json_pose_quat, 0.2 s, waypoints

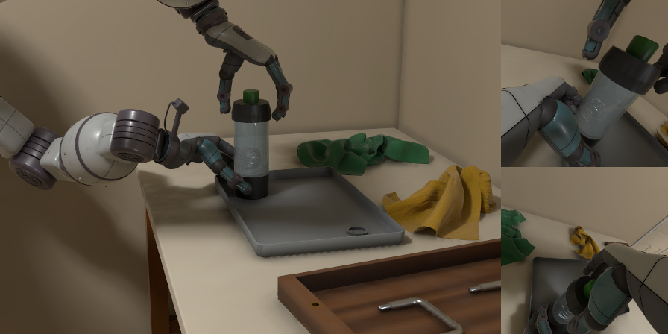R 760 -193 184, 1 1 -100, 69 -73 0, 93, tips 21 1 153, 30 114 155, 5 115 155. L 747 -189 39, 70 -43 -58, -52 -86 0, 91, tips 21 -2 154, 30 -113 155, 5 -113 155. Camera 136 -1519 498, 41 87 -29, 91 -42 0
{"right": {"position": [0.760, -0.193, 0.184], "rotation": [0.001, -0.929, -0.369, -0.005], "gripper": 0.093, "thumb": [0.021, 0.001, 0.153], "index": [0.030, 0.114, 0.155], "middle": [0.005, 0.115, 0.155]}, "left": {"position": [0.747, -0.189, 0.039], "rotation": [0.125, 0.856, -0.238, 0.442], "gripper": 0.091, "thumb": [0.021, -0.002, 0.154], "index": [0.030, -0.113, 0.155], "middle": [0.005, -0.113, 0.155]}}

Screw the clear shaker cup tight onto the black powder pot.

{"right": {"position": [0.758, -0.193, 0.217], "rotation": [0.001, -0.926, -0.377, -0.005], "thumb": [0.022, 0.001, 0.153], "middle": [0.005, 0.114, 0.155]}, "left": {"position": [0.724, -0.174, 0.061]}}
